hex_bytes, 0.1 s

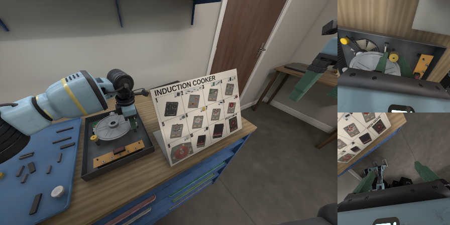R 380 152 251, 0 100 0, 99 0 13, 110. L -167 379 365, 0 100 0, 40 0 -92, 32. Base. Camera 1307, 0 65 76, 100 0 0

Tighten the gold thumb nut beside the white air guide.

8008008008008008000007FD7FD804800800800B4B800800800
